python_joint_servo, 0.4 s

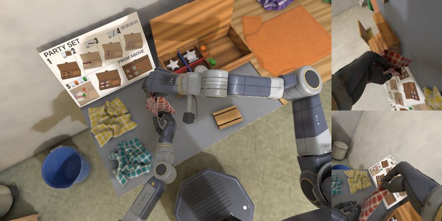R joints 16 99 -72 81 73 -54 25, 574 99 310, 26 27 -93, 65 66 38, 0, tips 15 38 125, 24 48 125, 8 49 127, -10 43 56, -22 42 51. L joints 58 61 -105 116 -8 -37 -10, 543 98 120, 94 18 -30, -19 98 0, 9, tips 15 -35 124, 24 -60 126, 6 -59 125, -10 -40 66, -21 -39 60. Torso joints 483. Base. Camera 303 173 946, 29 -14 -95, -47 -88 -1
right.servo_j([0.286, 1.725, -1.253, 1.412, 1.278, -0.944, 0.444])
right.gripper.move(0.000)
right.move_thumb(0.015, 0.038, 0.125)
right.move_index(0.024, 0.048, 0.125)
right.move_middle(0.008, 0.049, 0.127)
right.move_ring(-0.010, 0.043, 0.056)
right.move_little(-0.022, 0.042, 0.051)
left.servo_j([1.016, 1.058, -1.829, 2.031, -0.137, -0.644, -0.181])
left.gripper.move(0.009)
left.move_thumb(0.015, -0.035, 0.124)
left.move_index(0.024, -0.060, 0.126)
left.move_middle(0.006, -0.059, 0.125)
left.move_ring(-0.010, -0.040, 0.066)
left.move_little(-0.021, -0.039, 0.060)
torso.move(0.483)
base.move(0.000, 0.000, 0.000)

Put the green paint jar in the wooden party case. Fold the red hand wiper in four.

right.move_thumb(0.017, 0.057, 0.118)
right.move_index(0.022, 0.040, 0.122)
right.move_middle(0.006, 0.040, 0.122)
left.servo_j([1.006, 1.054, -1.825, 2.026, -0.140, -0.649, -0.181])
left.gripper.move(0.000)
left.move_thumb(0.015, -0.043, 0.125)
left.move_index(0.024, -0.050, 0.126)
left.move_middle(0.006, -0.050, 0.126)
left.move_ring(-0.010, -0.040, 0.065)
